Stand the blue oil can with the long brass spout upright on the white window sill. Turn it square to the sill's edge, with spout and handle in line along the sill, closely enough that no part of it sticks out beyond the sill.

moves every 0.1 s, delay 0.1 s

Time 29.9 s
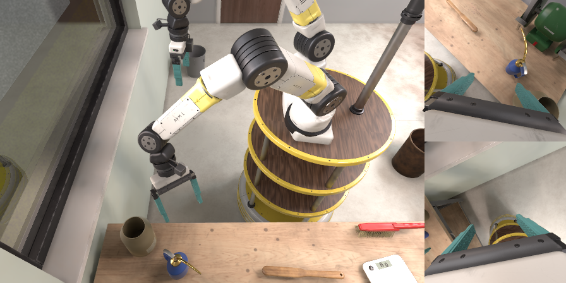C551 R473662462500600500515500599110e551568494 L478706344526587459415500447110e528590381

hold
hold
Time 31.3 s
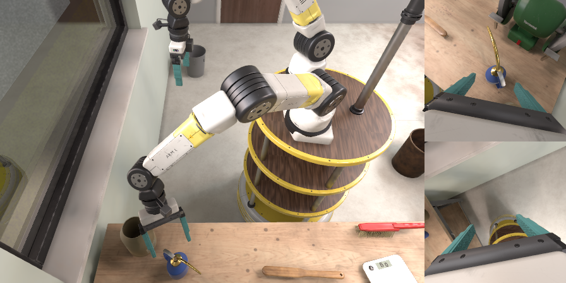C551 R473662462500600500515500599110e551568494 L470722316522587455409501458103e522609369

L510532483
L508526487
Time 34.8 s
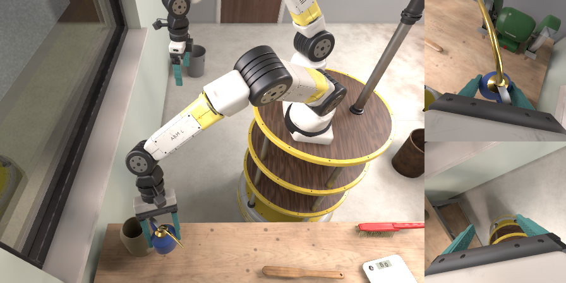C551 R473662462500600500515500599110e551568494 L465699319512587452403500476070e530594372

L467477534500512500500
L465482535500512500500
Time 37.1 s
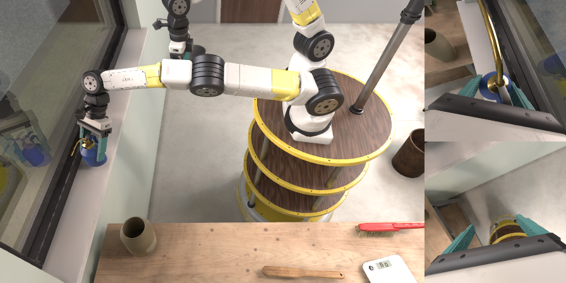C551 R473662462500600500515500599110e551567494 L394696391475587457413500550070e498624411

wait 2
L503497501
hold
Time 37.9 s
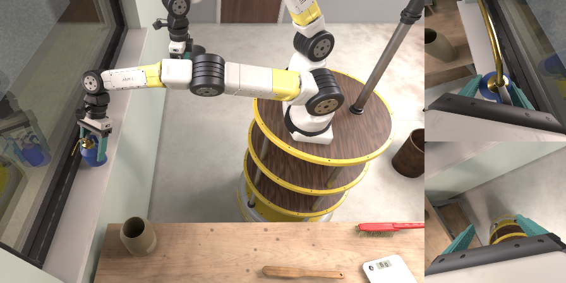C551 R473662462500600500515500599110e551567494 L394697391475587457413500550070e498625411

L498515501
L500511501
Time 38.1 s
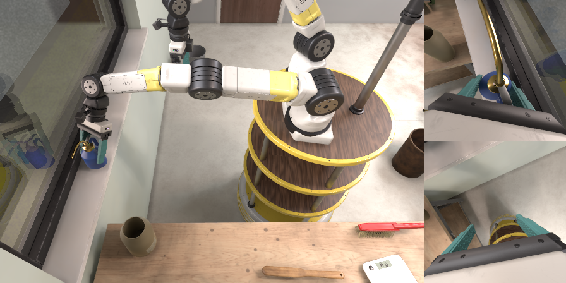C551 R473662462500600500515500599110e551567494 L393701391476587457413501550070e497628412

L501507500
L502505501
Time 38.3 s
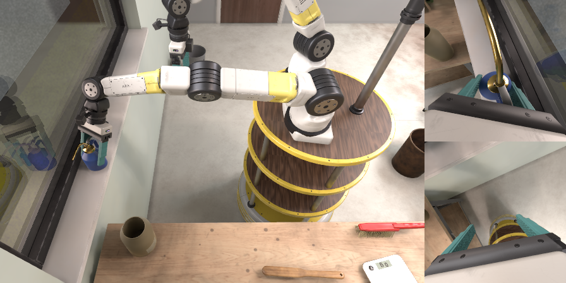C551 R473662462500600500515500599110e551567494 L392704391476587456413501550070e496632413

L503503501
L503504501
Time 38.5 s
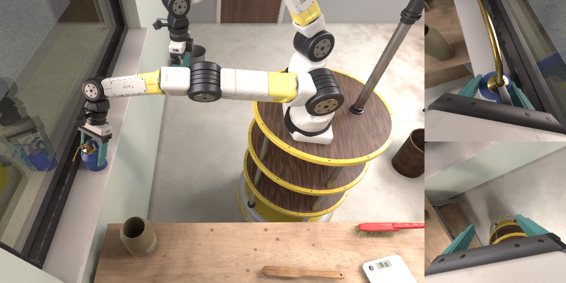C551 R473662462500600500515500599110e551567494 L392704391475587456413501550070e496632413

hold
hold
L503502501500501500513
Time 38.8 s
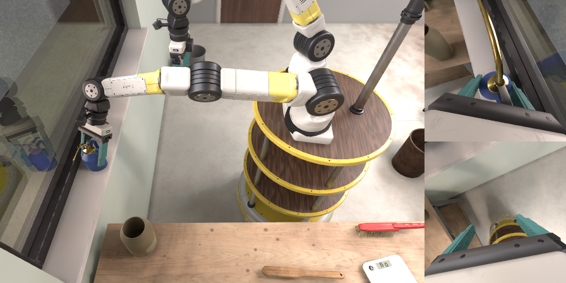C551 R473662462500600500515500599110e551568494 L392704391475586456413501550070e496632413

L503500501500501500517
hold
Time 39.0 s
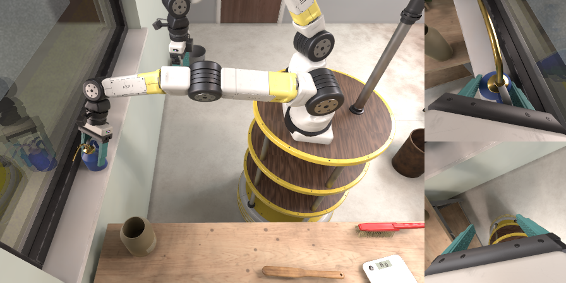C551 R473662462500600500515500599110e551568494 L392704391475586456414500551070e496631413

hold
hold
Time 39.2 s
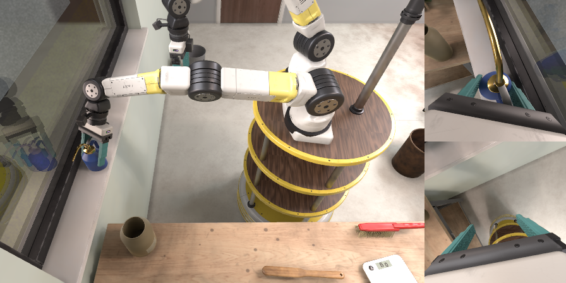C551 R473662462500600500515500599110e551568494 L392704391475587457414501551080e497631413

L502498500
hold
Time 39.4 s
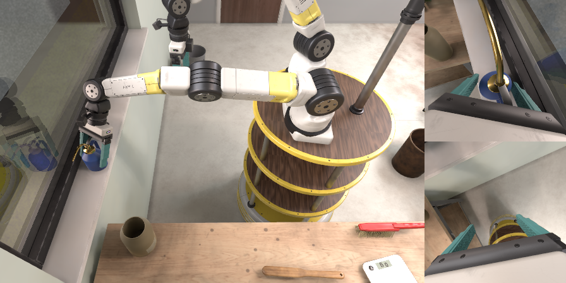C551 R473662462500600500515500599110e551568494 L392704391475587457414501551087e497631413

L502498501
L504494504
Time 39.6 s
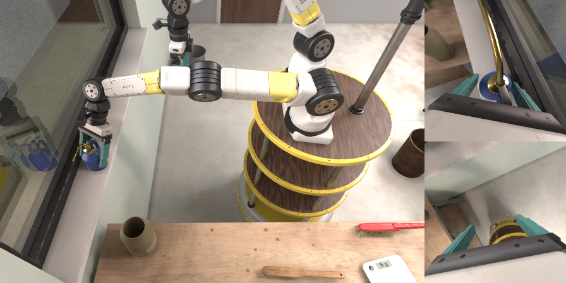C551 R473662462500600500515500599110e551568494 L392704391475587457414501551087e497631413

L506487507500500500523
L508475512e503487501
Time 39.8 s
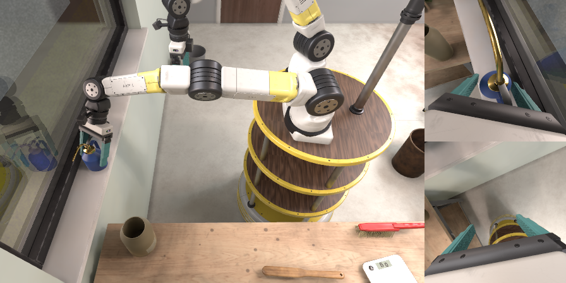C551 R473662462500600500515500599110e551568494 L393702392475587457414501551087e497630413

L511467517
L515460520
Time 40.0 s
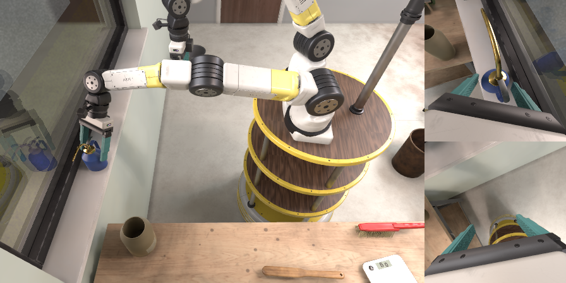C551 R473662462500600500515500599110e551567494 L394696395475587457414501551089e498625412

L518456523
L521455523
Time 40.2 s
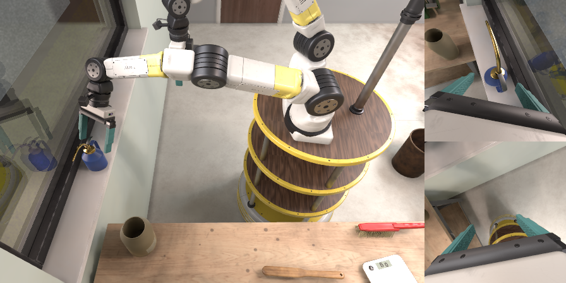C551 R473662462500600500515500599110e551568494 L398687399475586456414500551110e500617412

L525458521
L530467517
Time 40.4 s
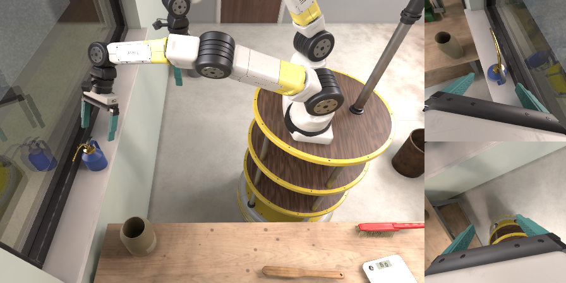C551 R473662462500600500515500599110e551568494 L404675405475586456414500551110e506604413

L532477512
L525486507
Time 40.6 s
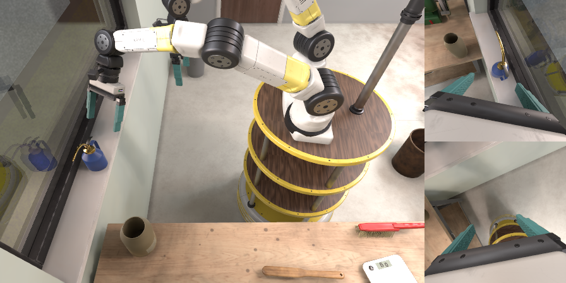C551 R473662462500600500515500599110e551568494 L411670408475586457414500551110e511595412

L517493503
L509498501
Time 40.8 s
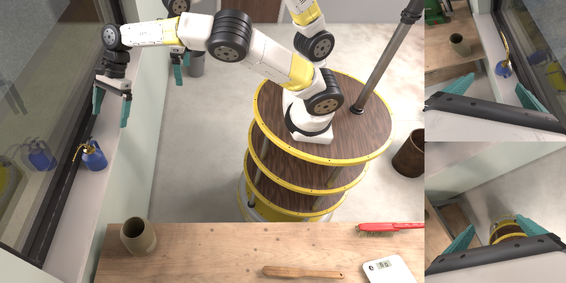C551 R473662462500600500515500599110e551568494 L414669409475586457414500551110e513593411

L504499501
hold
